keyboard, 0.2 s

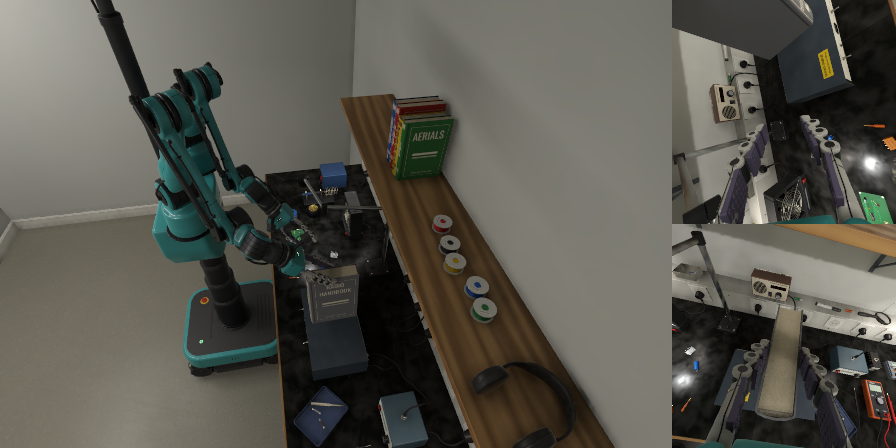R -19 894 663, 74 66 14, 18 0 -98, 43. L -103 1002 886, 65 71 -25, -76 64 -13, 50. Camera 1278, 0 72 70, 100 0 0

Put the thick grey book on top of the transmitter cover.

R> a1 f16 x10
